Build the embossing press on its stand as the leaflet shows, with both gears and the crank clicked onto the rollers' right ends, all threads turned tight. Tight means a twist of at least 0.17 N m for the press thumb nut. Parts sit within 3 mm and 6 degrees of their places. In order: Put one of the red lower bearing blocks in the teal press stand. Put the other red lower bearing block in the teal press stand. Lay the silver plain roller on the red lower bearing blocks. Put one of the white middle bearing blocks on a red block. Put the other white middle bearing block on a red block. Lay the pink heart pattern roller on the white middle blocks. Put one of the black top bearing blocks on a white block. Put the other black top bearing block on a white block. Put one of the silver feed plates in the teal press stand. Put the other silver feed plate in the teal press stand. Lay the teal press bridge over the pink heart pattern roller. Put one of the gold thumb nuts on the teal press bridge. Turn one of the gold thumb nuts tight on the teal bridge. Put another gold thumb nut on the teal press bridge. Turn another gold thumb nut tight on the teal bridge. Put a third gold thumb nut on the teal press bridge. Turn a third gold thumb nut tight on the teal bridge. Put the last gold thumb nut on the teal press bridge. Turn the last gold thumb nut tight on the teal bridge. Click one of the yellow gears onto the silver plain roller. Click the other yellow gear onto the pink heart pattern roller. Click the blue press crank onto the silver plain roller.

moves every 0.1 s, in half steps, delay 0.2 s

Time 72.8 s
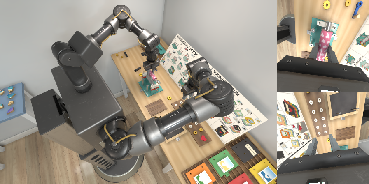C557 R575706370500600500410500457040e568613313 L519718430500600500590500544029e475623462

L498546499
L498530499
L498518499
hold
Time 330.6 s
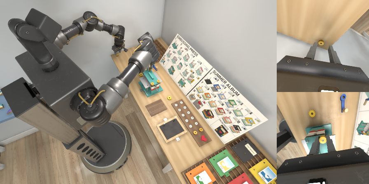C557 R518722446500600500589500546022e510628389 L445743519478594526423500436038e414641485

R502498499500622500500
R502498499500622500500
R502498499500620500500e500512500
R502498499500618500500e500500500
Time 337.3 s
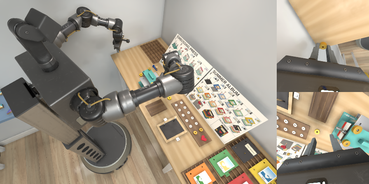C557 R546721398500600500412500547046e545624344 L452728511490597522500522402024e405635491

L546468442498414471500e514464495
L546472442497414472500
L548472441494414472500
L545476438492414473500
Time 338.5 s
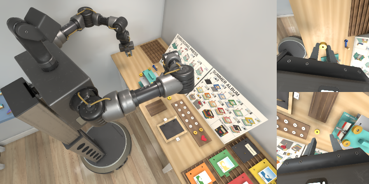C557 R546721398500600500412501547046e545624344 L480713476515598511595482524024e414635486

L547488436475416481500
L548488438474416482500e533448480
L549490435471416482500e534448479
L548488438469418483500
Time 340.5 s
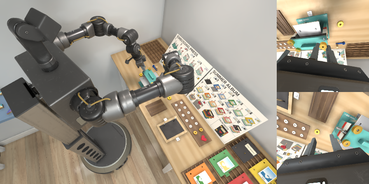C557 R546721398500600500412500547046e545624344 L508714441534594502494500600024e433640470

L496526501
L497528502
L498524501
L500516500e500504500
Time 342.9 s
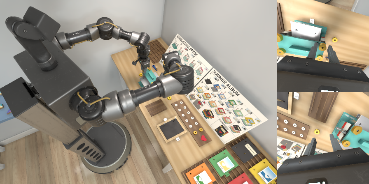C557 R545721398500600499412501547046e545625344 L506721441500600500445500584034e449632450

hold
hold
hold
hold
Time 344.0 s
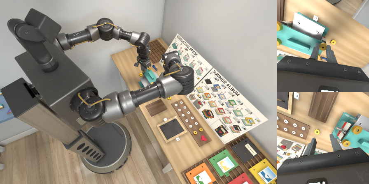C557 R546721398500600500412500547046e545625344 L506720441500600501437500578024e449633450

L497506500500620500500e504472495
L497506500500622500500
L498506501501624502500
L498506501501622502500
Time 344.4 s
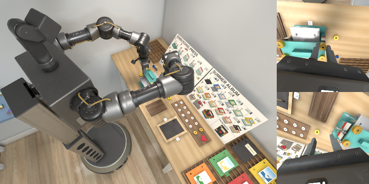C557 R546721398500600500412500547046e545624344 L506720441501600500495500600024e449628449

L498506501501622502500e500488497
L498506501500624500500e498498501
Re500496500 L498506501500624500500e498502501
L498504501500624500500e500500500
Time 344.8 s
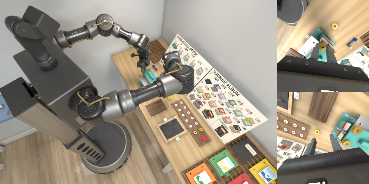C557 R545721398500600500412501547046e545625344 L506721441500600500579500561023e450625448

L498504501500624500500e500502500
L498504501500624500500e500504500
L498504501500624500500e500504500
L498504501500622500500e500502500
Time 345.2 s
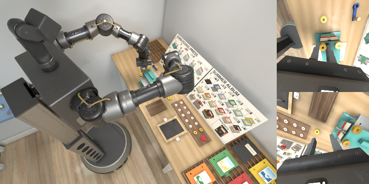C557 R545721398500600500412500547046e545624344 L506721441500600500600500490022e450625448

L498504501500622500500e500502500
L498504501500624500500e500502500
L498504501500624500500e501500502
L498504501500622500500e500502500
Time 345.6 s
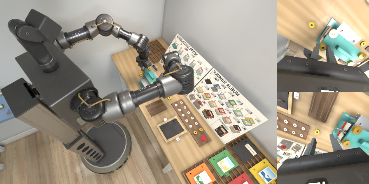C557 R546721398500600500412500547046e545624344 L506721441500600500548500412022e450625448

L498504501500624500500e500502500
L498504501500622500500e500504503
L498504501500622500500e500502503
L498504501500620500500e501504502
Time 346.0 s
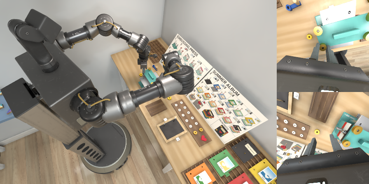C557 R545721398500600500412500547046e545624344 L506721441500600500475500403022e450625448

L498504501500622500500e500502500
L498504501500624500500e500496500
L498504501500622500500
L498504501500614500500
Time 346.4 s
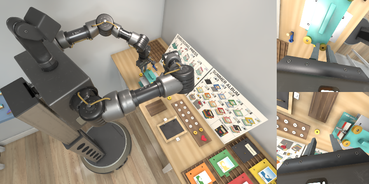C557 R545721398500600500412500547046e545625344 L506721441500600500411500455022e450624447

L498504501500574500500
hold
L498504501500506500500
hold
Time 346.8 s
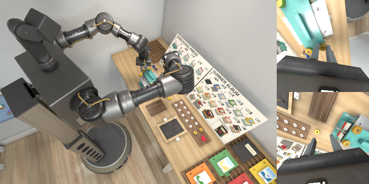C557 R546721398500600500412500547046e545624344 L506721441500600500402500518022e450621446

hold
L498504501500500500510
L498504501500490500509
L498502501500452500500
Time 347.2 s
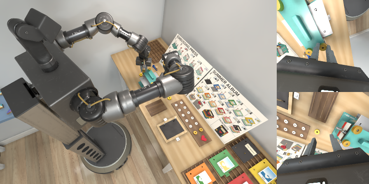C557 R546721398500600500412500547046e545624344 L506721441500600500402500519022e450621446

L500500500500410500500
L500498500500386500500
L500498500500382500500
L500496500500382500500
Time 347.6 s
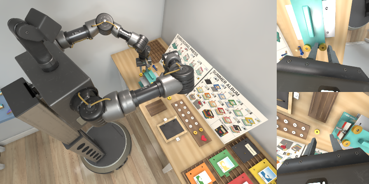C557 R546721398500600500412500547046e545624344 L506721441500600500406500466031e450625448

L500498500500382500500
L500498500500382500500
L499500498500380500500
L500498500500382500500e502506499
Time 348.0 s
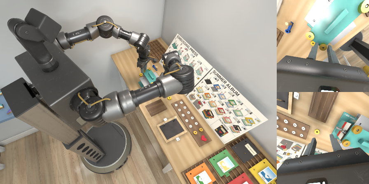C557 R546721398500600500412500547046e545624344 L506721441500600500472500404031e449630450

L500500500500382500500e502498496
Re502502499 L500500500500382500500e502496496
L498504497500382500500e500502500
L500498500500380500500e500498500
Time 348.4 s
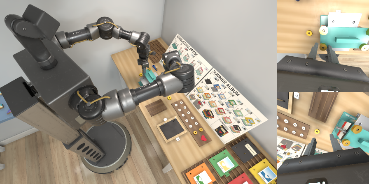C557 R545721398500600500412500547046e545624345 L506721441500600500544500410031e449632449

L500498500500380500500e500498500
L500498503500380500500e500500500
L497502500500382500500e500502500
L500498500500380500500e500498500
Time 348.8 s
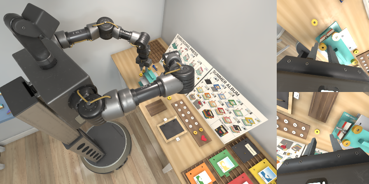C557 R546721398500600500412501547046e545624344 L506721441500600500596500473031e449631449

L500500500500380500500e500498500
L500500500498380501500e500500500
Re498492501 L500496500500382500500e500498500
L500498500500380500500
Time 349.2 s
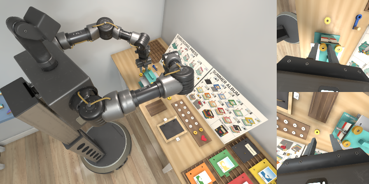C557 R546721398500600500412500547046e545625344 L506721441500600500584500554031e449631450

L499500498500382500500
L497502500500382500500e499498498
L500500500500382500500
L500498500500382500500
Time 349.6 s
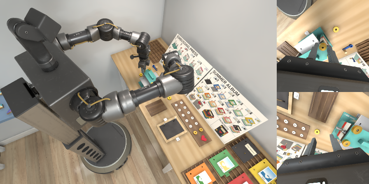C557 R545721398500600500412501547046e545624344 L506721441500600500515500599031e449633450

L499502498500388500483e498500501
Re500500500 L498500501500428500500
L498498501500480500500
L500496500499544498500
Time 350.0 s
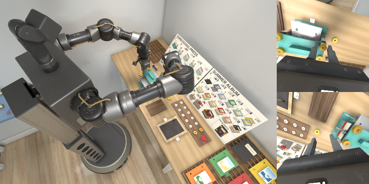C557 R545721398500600499412500547046e545625344 L506721441500600501446499584031e449632449

L497504500500592500500
L501500502500618500500
L500500500500622500500
L500500500500624500500
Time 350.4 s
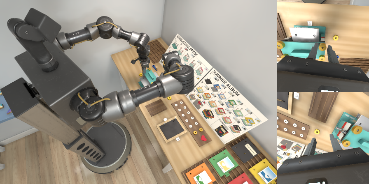C557 R545721398500600500412501547046e545624344 L506721441500600500495500600024e449629449

L500500500500622500500
L500500500500622500500e502484493
L500500500500624500500e500492497
L500500500500624500500e500502500
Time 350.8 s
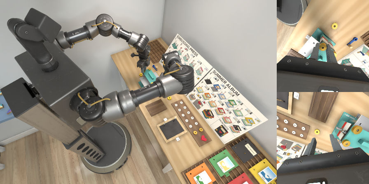C557 R546721398500600500412501547046e545624344 L506721441500600500574500568024e450625448

L500500500500624500500e501504502
L500500500500624500500e501502502
L497500500500624500500e500498500
L497500500500624500500e498498501
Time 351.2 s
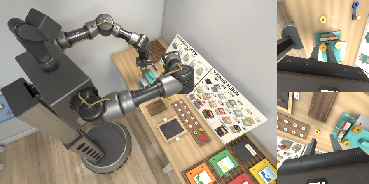C557 R546721398500600500412500547046e545624344 L506721441500600500599500487024e450625448

L497500500500622500500e500500503
L497500500500624500500e500502503
L497500500500626500500e500500500
L497500500500624500500e500500500
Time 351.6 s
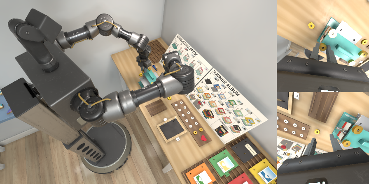C557 R546721398500600500412500547046e545624344 L506721441500600500553500415024e450625448

L497500500500624500500e498498501
L497500500500622500500e500498500
L498500501500626500500e500500500
L497500502500626500500e500498500
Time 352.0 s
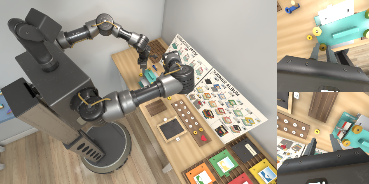C557 R545721398500600499412500547046e545625344 L506721441500600500470500405024e450624448

L497500502500626500500e500500500
L497500502501624502500e500500500
L498500501501624502500
L498500501500622500500
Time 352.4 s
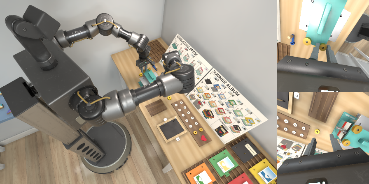C557 R546721398500600500412501547046e545624345 L506721441500600500407500464024e450624447

L498500501500616500500
L498500501500574500500
hold
L498500501500504500500
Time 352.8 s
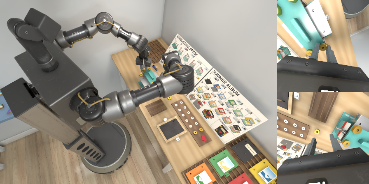C557 R546721398500600500412500547046e545624344 L506721441500600500407500536024e450620445

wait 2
L498500501500500500510
L500500503500492500507
L500500503500452500500
L500500500500408500500
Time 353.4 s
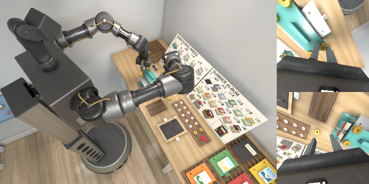C557 R546721398500600500412500547046e545624344 L506721441500600500407500537034e450620445

L499500498500382500500
L499500498500376500500
L500498500500378500500
L500500500500378500500
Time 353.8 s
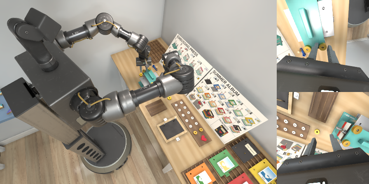C557 R546721398500600500412500547046e545624344 L506721441500600500403500475031e449625448

L500500500500378500500
L500500500501376502500
L500500500500378500500
L499500498500378500500e500506500
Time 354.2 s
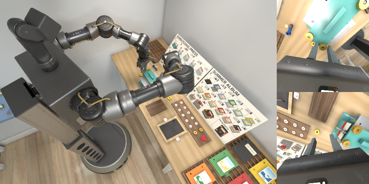C557 R546721398500600500412500547046e545624344 L506721441500600500457500410031e449631449

L498500501500378500500e500494500
L500500500500378500500e502492496
L499502498500378500500e500502500
L500498500500376500500e500498500
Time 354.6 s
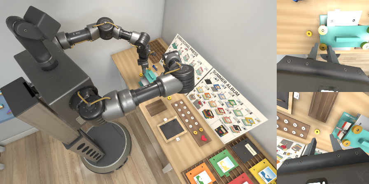C557 R546721398500600500412501547046e545624345 L506721441500600500541500409031e449632449

L500500500500378500500e500500500
L500498500500378500500e500498500
L499502498500378500500e500502500
L500498500500376500500e500498500
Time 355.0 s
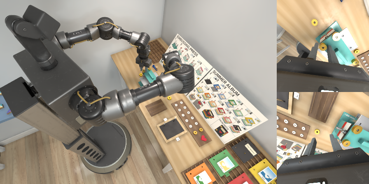C557 R545721398500600500412501547046e545624344 L506721441500600500598500483031e449632449

L498500501500376500500e498502501
L500498500500376500500e500502500
L500500500500378500500
L500498500500376500500
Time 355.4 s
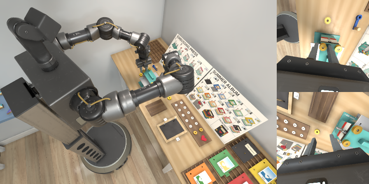C557 R546721398500600500412500547046e545624344 L506721441500600500583500556031e449632450

L498500501500378500500e500496500
L498500501500376500500
L500498500500378500500
L499500498499384498484e500498500
